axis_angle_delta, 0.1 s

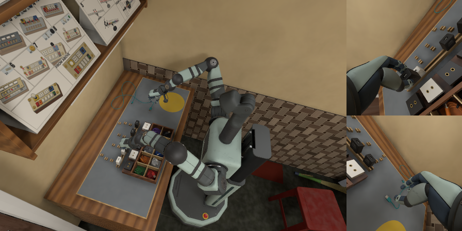R 504 -285 161, 1 1 -100, 100 -1 1, 11, tips 13 23 104, 13 57 105, 5 36 62, -8 33 56. L 561 70 132, 0 -1 -100, -100 9 0, 17, tips 13 -24 104, 20 -53 105, 5 -53 105, -8 -35 48. Base. Camera 292 559 1224, 4 -59 -81, -97 -21 10

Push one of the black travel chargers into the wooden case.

right position: 0.0 0.0 0.0; gripper: 1.2; thumb: 0.0 0.0 0.0; index: 0.0 0.1 0.0; middle: 0.0 0.0 -0.1; ring: 0.0 0.0 0.0
left position: -1.6 4.4 -0.2; rotation: 1.00 -0.03 0.00 0.5; gripper: 0.2; thumb: 0.2 -1.6 -0.5; index: -0.2 1.0 -0.3; middle: 0.0 0.8 -0.3; ring: 0.0 -0.1 -0.1
base: 0.0 0.0 0.0
